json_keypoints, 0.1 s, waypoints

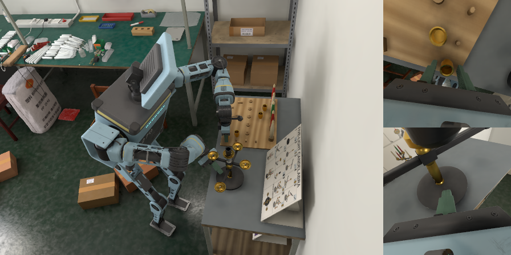R 463 49 32, 81 -24 -53, -29 -96 -1, 0. L 389 281 39, 0 0 -100, 42 -91 0, 48. Base. Camera 950 -772 1445, -41 54 -73, 86 49 -12
{"right": {"points": [365.5, 77.5, 95.9, 465.7, 58.5, 31.9, 460.0, 39.3, 31.8]}, "left": {"points": [389.7, 281.0, 159.1, 403.9, 250.2, 39.1, 375.1, 312.0, 39.1]}, "base": [0.0, 0.0, 0.000]}

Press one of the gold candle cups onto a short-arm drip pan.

{"right": {"points": [366.4, 77.1, 95.0, 466.3, 58.1, 30.6, 460.6, 38.9, 30.5]}, "left": {"points": [390.6, 281.3, 156.7, 404.7, 250.7, 36.6, 375.9, 312.5, 36.8]}, "base": [-0.3, 0.0, 0.000]}
